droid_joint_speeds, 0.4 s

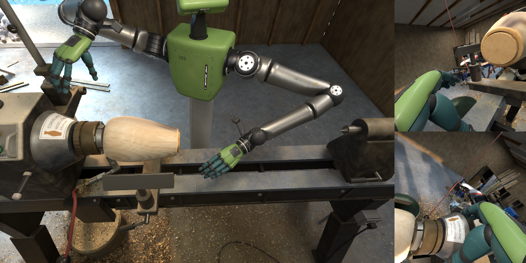R joints 134 52 -95 113 80 -87 63, 512 -212 422, 24 -6 -97, 97 -6 25, 96, tips 15 -12 123, 21 104 125, 4 106 125, -13 107 122, -28 101 104. L joints 42 86 -70 132 142 12 -43, 453 205 108, 35 -61 -71, -83 15 -54, 96, tips 15 12 123, 21 -106 124, 4 -106 125, -12 -107 121, -28 -104 102. Camera 870 317 812, -61 -24 -76, -37 93 1

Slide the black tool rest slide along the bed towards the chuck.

done
